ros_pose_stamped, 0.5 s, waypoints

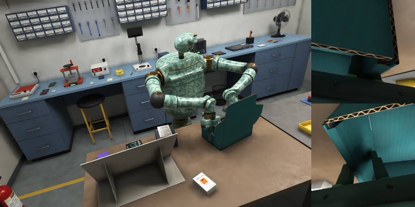R 532 -119 44, 33 -12 -94, 2 99 -12, 32. L 543 114 28, 55 0 -83, 2 100 1, 10. Base. Camera 1214 -732 785, -82 34 -47, 45 88 -14
right_pose: {position: {x: 0.5319, y: -0.1187, z: 0.0437}, orientation: {x: -0.001, y: 0.984, z: -0.060, w: 0.166}}
right_gripper: {position: 0.0318}
left_pose: {position: {x: 0.5432, y: 0.1138, z: 0.0284}, orientation: {x: 0.009, y: 0.957, z: 0.004, w: 0.289}}
left_gripper: {position: 0.0096}
base: {forward: 0.0000, left: 0.0000, turn_left: 0.000}

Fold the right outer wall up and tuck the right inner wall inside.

right_pose: {position: {x: 0.5378, y: -0.1230, z: 0.0346}, orientation: {x: 0.007, y: 0.957, z: -0.003, w: 0.289}}
right_gripper: {position: 0.0108}
left_pose: {position: {x: 0.5451, y: 0.1151, z: 0.0342}, orientation: {x: 0.011, y: 0.957, z: 0.009, w: 0.289}}
left_gripper: {position: 0.0257}
base: {forward: 0.0001, left: -0.0001, turn_left: -0.001}
